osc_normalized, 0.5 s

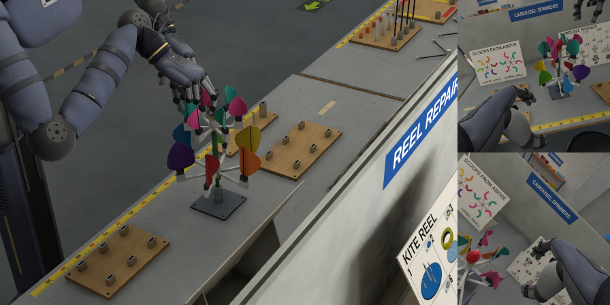R 450 -29 365, 10 -2 -99, 99 -8 11, 59, tips 15 10 124, 24 83 125, 7 84 125, -10 40 66, -21 39 59. L 263 288 239, -4 -42 -91, -100 9 0, 70, tips 15 -4 125, 23 -89 125, 6 -89 125, -10 -41 66, -22 -39 60. Base. Camera 983 -1290 1139, -29 78 -55, 95 31 -5

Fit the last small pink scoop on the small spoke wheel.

[0.113, -0.304, -0.007, 0.000, 0.000, 0.000, -0.24, 0.000, 0.000, 0.000, 0.000, 0.000, 0.000, 0.000, 0.000, 0.000, 0.000, 0.000, 0.000, 0.000, 0.000, 0.000, 0.000, 0.000, 0.000, 0.000, 0.000, 0.000, -0.45, 0.000, 0.000, 0.000, 0.000, 0.000, 0.000, 0.000, 0.000, 0.000, 0.000, 0.000, 0.000, 0.000, 0.000, 0.000, 0.000, 0.000, 0.000]
